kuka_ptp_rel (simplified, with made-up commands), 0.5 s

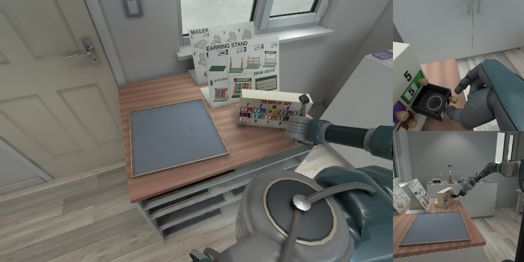R joints 85 130 -121 108 -157 68 -9, 76 -723 886, 34 -54 -77, -85 -53 0, 13, tips 15 27 124, 15 66 126, 6 44 68, -10 40 62, -22 40 54. Torso joints 702. Base. Head -50 48. Camera 100 -67 1422, 43 -51 -74, -77 -64 0

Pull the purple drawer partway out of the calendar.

PTP_REL {A1 -0.96, A2 1.15, A3 1.26, A4 1.90, A5 0.22, A6 0.74, A7 -0.25}
GRIP(13.3)
SET_middle({middle_x 0.1, middle_y -1.2, middle_z 6.2})
SET_ring({ring_x 0.1, ring_y -0.4, ring_z 2.4})
SET_little({little_x -0.4, little_y 0.4, little_z 1.1})
